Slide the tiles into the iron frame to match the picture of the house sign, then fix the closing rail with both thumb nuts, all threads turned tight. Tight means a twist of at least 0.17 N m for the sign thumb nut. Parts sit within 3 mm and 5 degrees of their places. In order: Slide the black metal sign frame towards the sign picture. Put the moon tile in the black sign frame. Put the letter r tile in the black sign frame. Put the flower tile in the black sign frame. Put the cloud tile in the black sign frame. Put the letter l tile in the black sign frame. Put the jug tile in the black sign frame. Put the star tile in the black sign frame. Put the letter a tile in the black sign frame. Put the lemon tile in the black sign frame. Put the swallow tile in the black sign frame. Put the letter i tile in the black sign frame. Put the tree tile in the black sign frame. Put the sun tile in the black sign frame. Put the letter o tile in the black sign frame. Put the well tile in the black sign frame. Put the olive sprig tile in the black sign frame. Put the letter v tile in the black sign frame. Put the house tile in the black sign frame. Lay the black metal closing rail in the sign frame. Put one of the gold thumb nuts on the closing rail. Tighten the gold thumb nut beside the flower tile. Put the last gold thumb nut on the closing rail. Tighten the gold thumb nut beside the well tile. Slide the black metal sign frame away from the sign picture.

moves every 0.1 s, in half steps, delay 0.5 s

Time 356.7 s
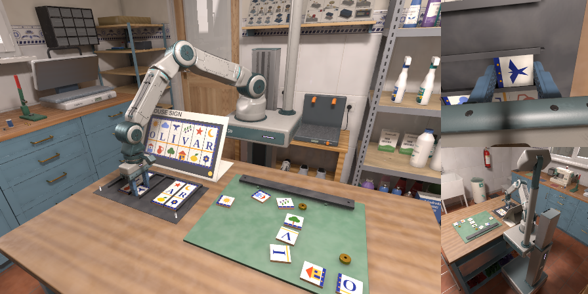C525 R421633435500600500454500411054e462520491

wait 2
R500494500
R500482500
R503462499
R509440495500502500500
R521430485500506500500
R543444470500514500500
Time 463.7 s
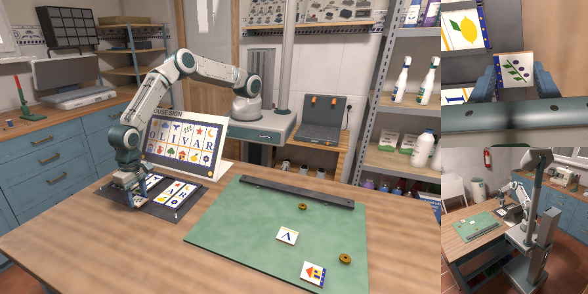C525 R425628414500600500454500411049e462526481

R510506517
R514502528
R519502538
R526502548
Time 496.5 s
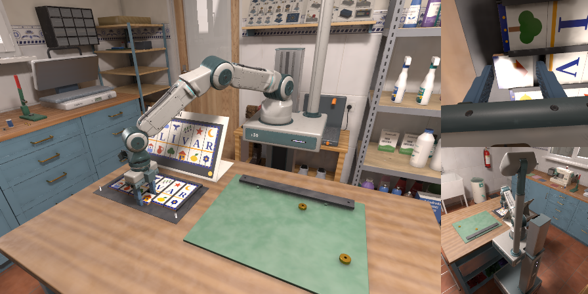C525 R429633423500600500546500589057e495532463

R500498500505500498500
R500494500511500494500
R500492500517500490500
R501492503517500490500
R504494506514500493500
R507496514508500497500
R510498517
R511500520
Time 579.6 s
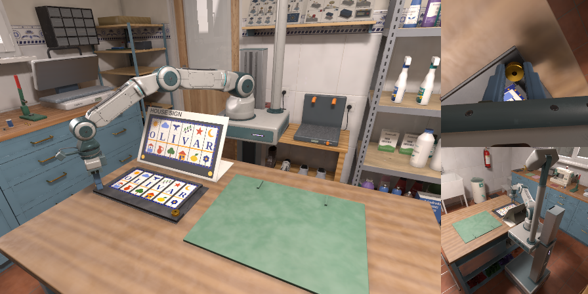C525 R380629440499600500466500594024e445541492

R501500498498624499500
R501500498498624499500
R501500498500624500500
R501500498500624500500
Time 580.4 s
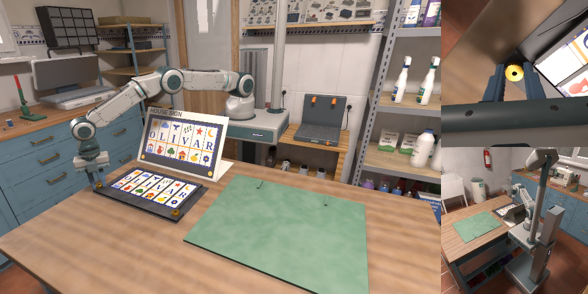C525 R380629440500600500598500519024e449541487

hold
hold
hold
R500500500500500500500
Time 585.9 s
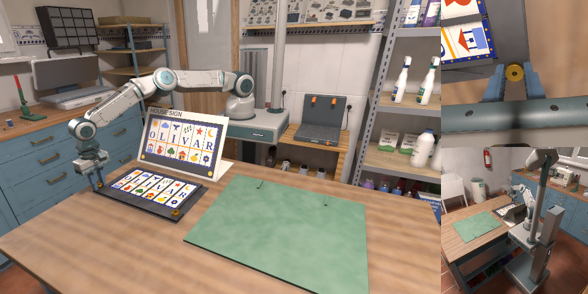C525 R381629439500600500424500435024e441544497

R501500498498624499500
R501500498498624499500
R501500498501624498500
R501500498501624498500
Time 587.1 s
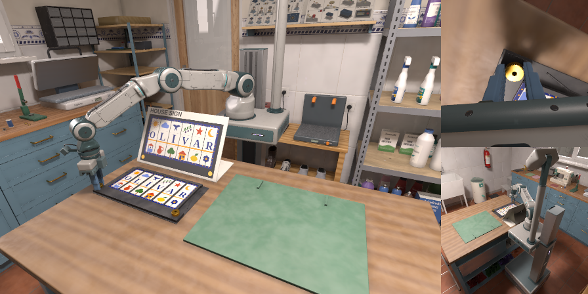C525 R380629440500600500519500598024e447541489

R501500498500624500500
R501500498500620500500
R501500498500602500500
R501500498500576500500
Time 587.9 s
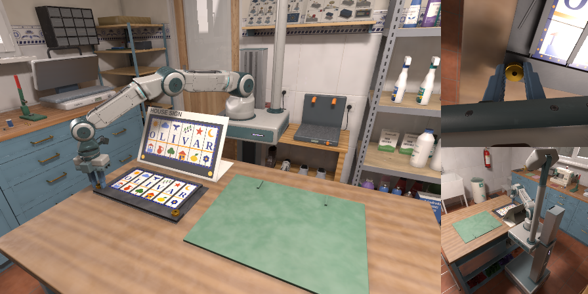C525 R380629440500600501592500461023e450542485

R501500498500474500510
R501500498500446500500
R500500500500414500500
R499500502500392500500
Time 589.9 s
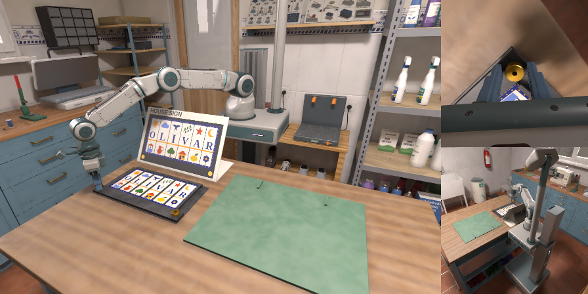C525 R381629439500600500433500574033e444542493

R501500498499376502500
R500498500499378502500
R499498502499376502500
R500500500500376500500
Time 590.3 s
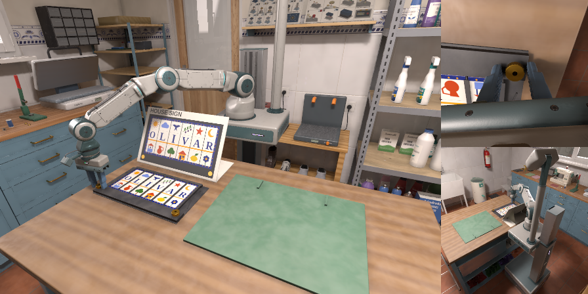C525 R381629440501600500400501497033e442543495

R500502500500376500500
R500502500500380500500e492514514
R499500502499400502500
R500498500500426500500
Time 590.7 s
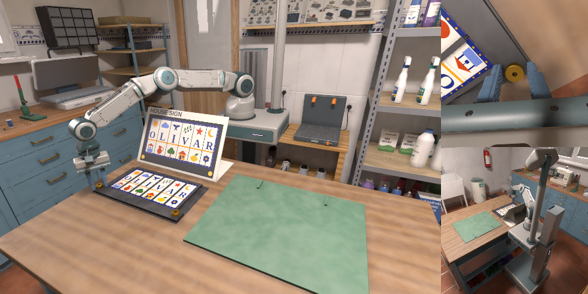C525 R381629439500600500429500430033e441544497

R500498500500460500500
R501502498500484500500
hold
hold
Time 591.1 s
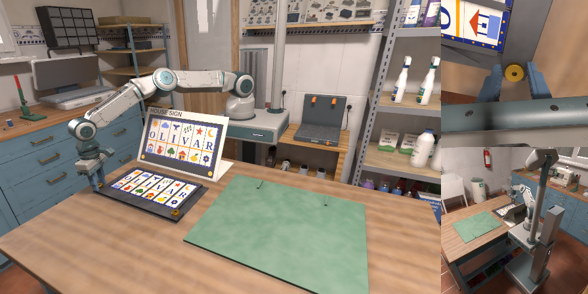C525 R381630439500600500505500400033e439546500

hold
R500500500500524500467
R500498500500552500500
R500498500500586500500
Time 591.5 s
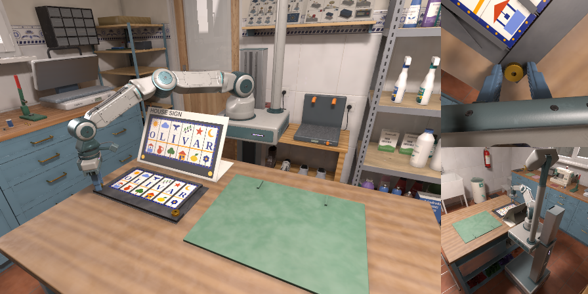C525 R381629439500600500530500405033e439546500

R500498500500608500500
R500498500500622500500
R501498498500624500500
R501498498500624500500
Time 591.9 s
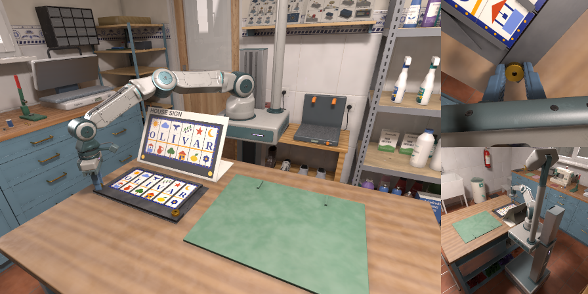C525 R381630439500600500515500401024e439546500

R501498498501624498500
R501498498501624498500
R500498500500624500500
R500498500500624500500
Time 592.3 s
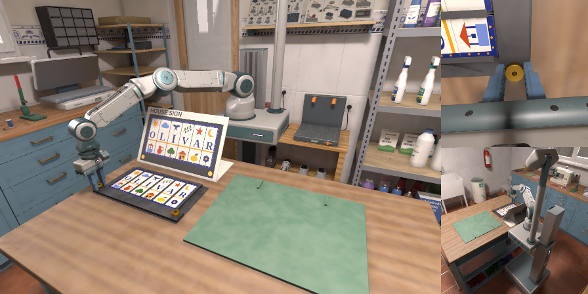C525 R381630439500600500432500427024e441544498

R500498500500624500500
R501498498500624500500e505496493
R501498498500624500500
R501498498498624499500
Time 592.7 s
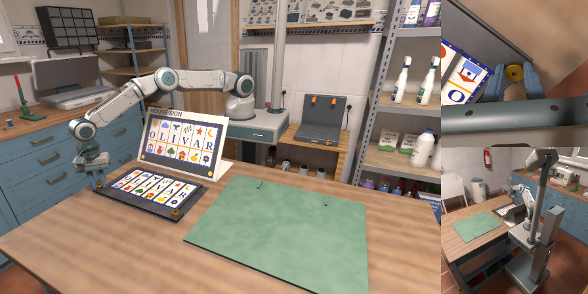C525 R381630439500600500400500505024e442543495

R501498498498624499500
R501498498498624499500
R501498498498624499500
R501498498500624500500
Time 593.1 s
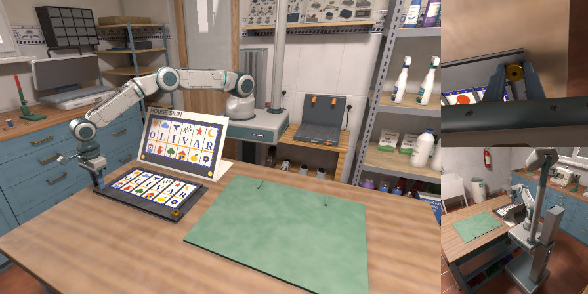C525 R380630439500600500430500572024e444542493

R501498498500624500500
R501498498500624500500
R501498498498624499500
R501498498498624499500
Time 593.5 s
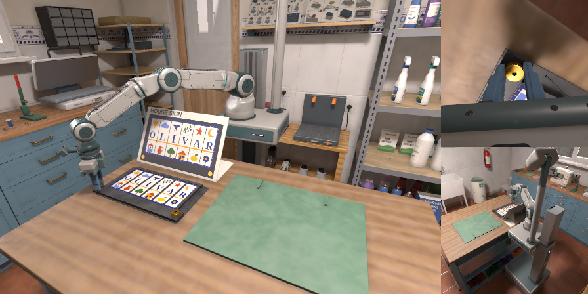C525 R380630440500600500519500598024e446541491

R501498498500624500500
R501498498500624500500
R501498498500620500500
R501498498500600500500
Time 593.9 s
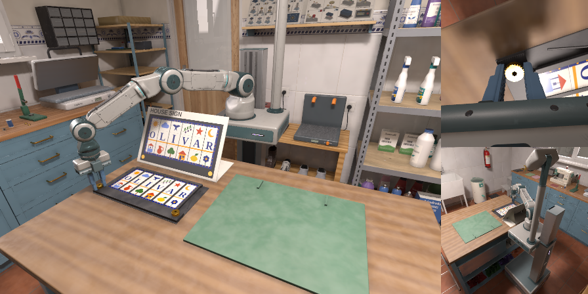C525 R380630440500600500587500549024e448541488

R501498498500574500500
R501498498500542500500
hold
hold
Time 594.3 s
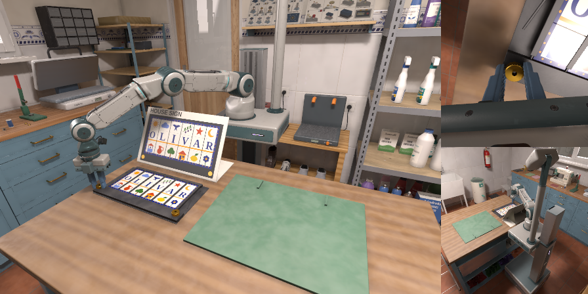C525 R380630440500600501597500477024e450542485

hold
R500500500500500500500
hold
hold
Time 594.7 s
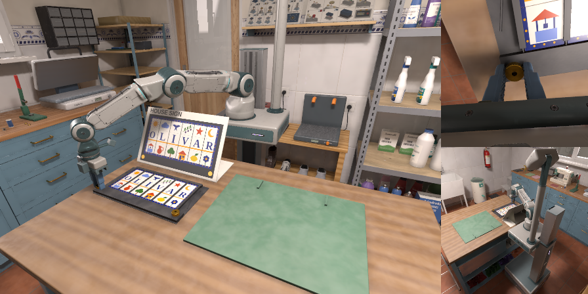C525 R380630440500600501583500445024e451543484

hold
R501500498500474500510
R501498498500444500500
R500500500500410500500
R499500502500388500500
R501500503500376500500
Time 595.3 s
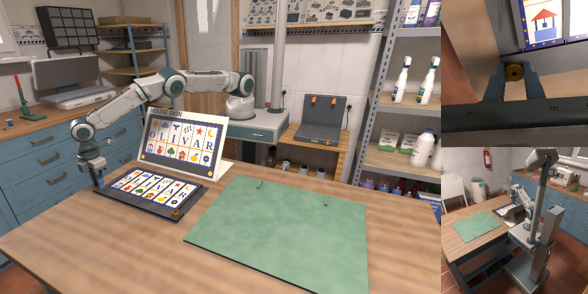C525 R380630440500600501583500444024e451543484

R502500501500374500500
R502500501500374500500
R500500500500374500500
R500500500500374500500
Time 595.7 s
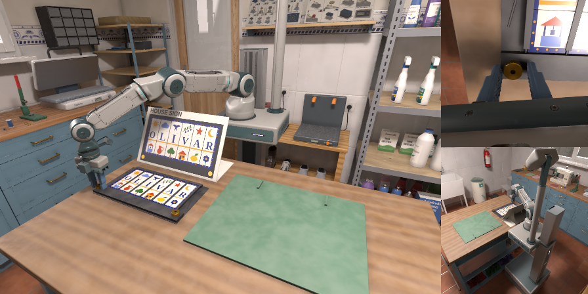C525 R381630439500600501599500485034e450542485

R499500502500374500500
R500500500500374500500
R500498500500374500500
R500498500500374500500
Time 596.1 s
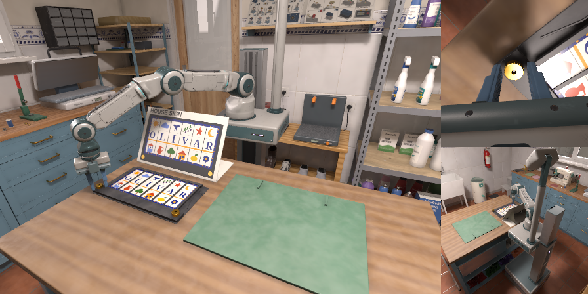C525 R381630439500600500567500574034e448541488

R500500500500374500500
R500500500500374500500
R500500500500374500500
R500500500500374500500
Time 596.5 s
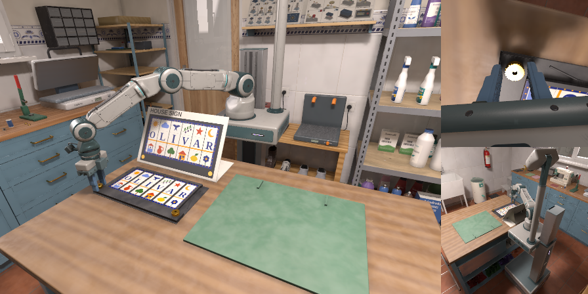C525 R381630439500600500497500600034e446541490

R501502503500374500500
R502500501500374500500e489506517
R500500500499374502500
R498500499499374502500
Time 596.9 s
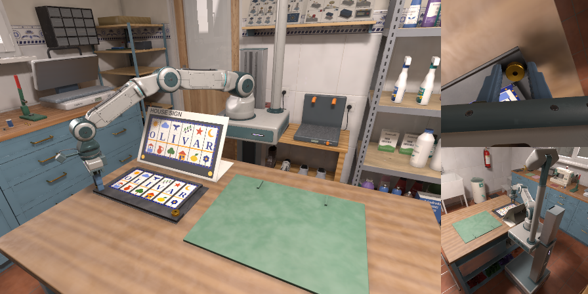C525 R381630439500600500421500562034e444542493

R500500500500378500500
R500500500500398500500
R500500500500424500500
R500500500500458500500
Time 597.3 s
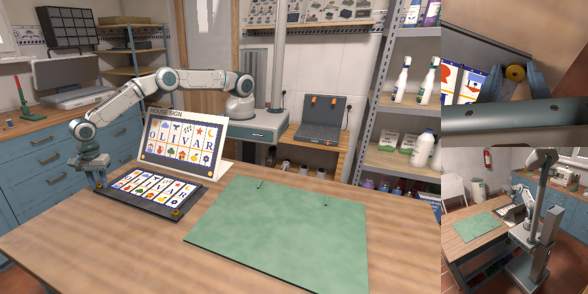C525 R381630439501600500402501479034e442543496

R500498500500484500500
hold
hold
hold
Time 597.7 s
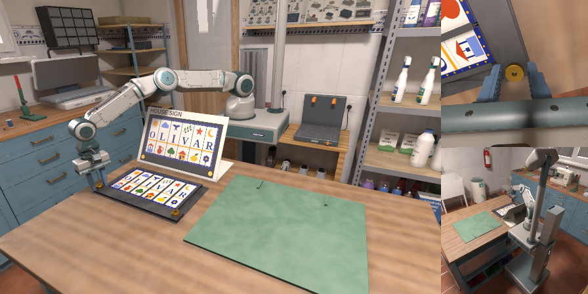C525 R381630439500600500444500417034e441545497

R500500500500524500466
R500500500500552500500
R500500500500584500500
R501500498500608500500
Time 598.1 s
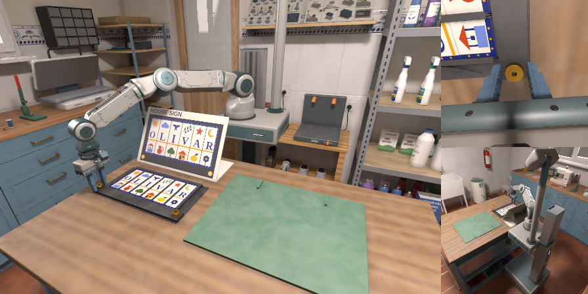C525 R381630439501600500455501411034e441545497

R501500498500620500500
R501500498500624500500
R500500500500624500500
R502500501500624500500
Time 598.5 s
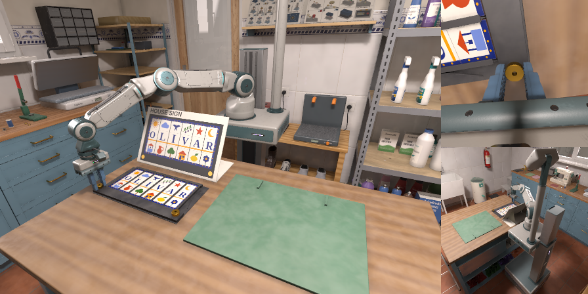C525 R381630439501600500436500423023e441544497

R502500501500624500500
R502500501501624498500e505500493
R503500499501624498500
R503500499499622497500
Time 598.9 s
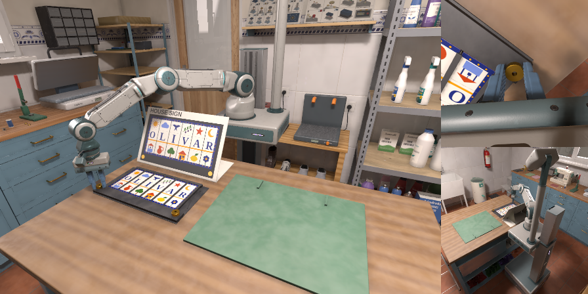C525 R380630439500600500400500495023e443542494

R503500499498608499500
R503500499500590500500
R503500499500570500500
R503500499498554499500
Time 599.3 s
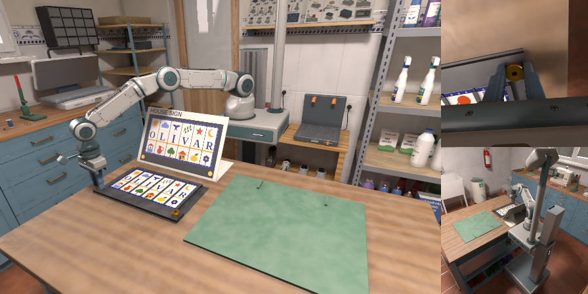C525 R380630439500600500439500579023e444542493

R503500499498544499500
R503500499500542500500
R503500499501542498500
R503500499499540497500
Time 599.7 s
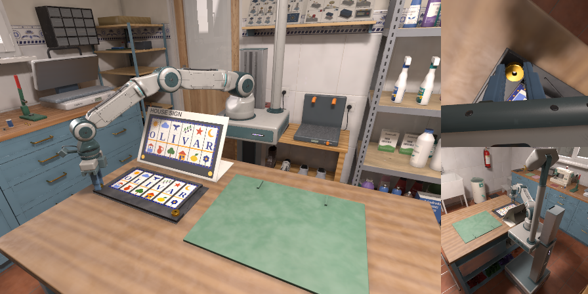C525 R380630440499600500500500600023e446541490

R503500499498530499500
R503500499500520500500
R503500499500514500500
R500500500500496500500
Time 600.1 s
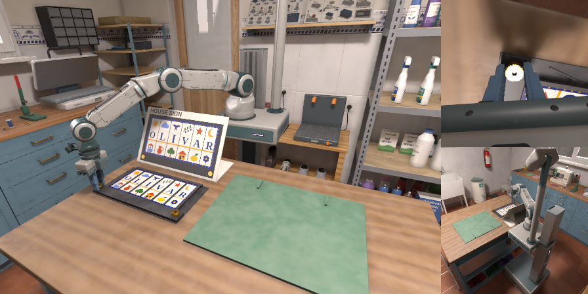C525 R380630440499600500530500595023e447541489

hold
hold
hold
hold
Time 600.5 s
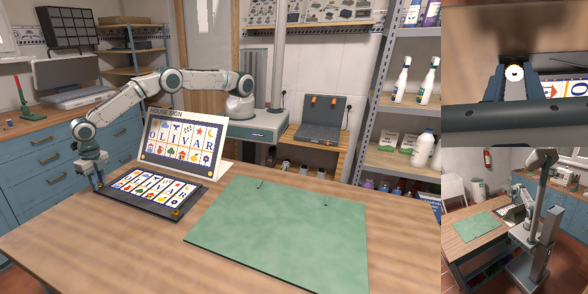C525 R380630440499600500545500589023e447541489

R501500498500504500500
R501500498500512500500
R501500498500520500500
R501500498500524500500
R500500500498522499500
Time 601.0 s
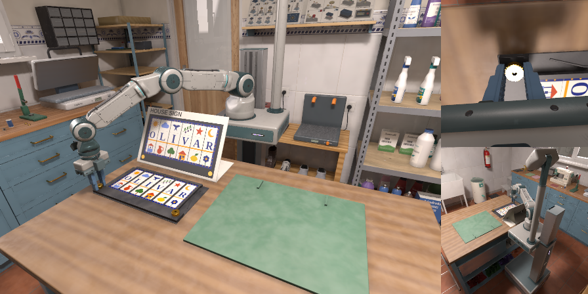C525 R380630440499600500543500590023e447541489

R500500500498518499500
R500500500500512500500
hold
hold
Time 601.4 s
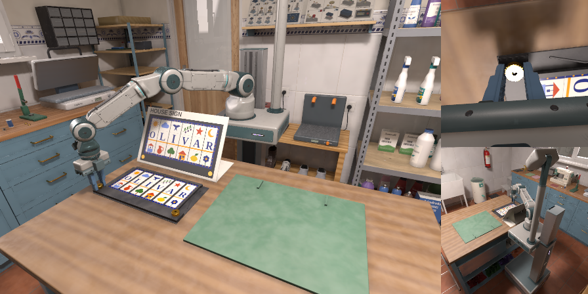C525 R380630440499600500552500585023e447541489

R501500498500502500521
hold
hold
hold
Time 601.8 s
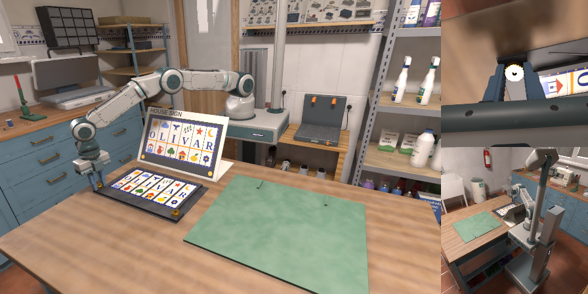C525 R380630440499600500559500581023e447541488

hold
hold
hold
hold
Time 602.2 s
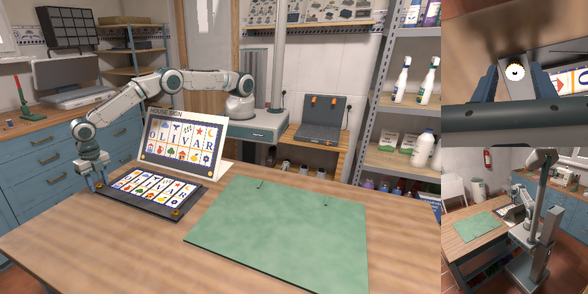C525 R380630439499600500559500580044e447541488

R499496502
R500484500
R500470500
R500462500
R502464501
R502478501
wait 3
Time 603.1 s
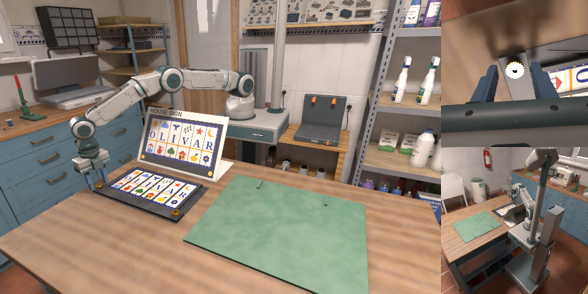C525 R380626439499600500559500580044e448538489

hold
R506488502500496500460
R513478505501490498460
R536474513501472498464
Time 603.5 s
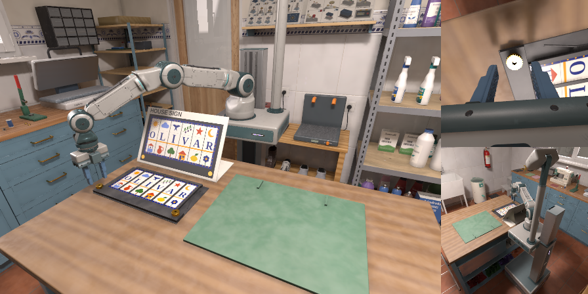C525 R381622439499600500559500580044e448536489

R561482521502452496500
R588488532503430497500
R605494539503416497500
R617498542504408495500
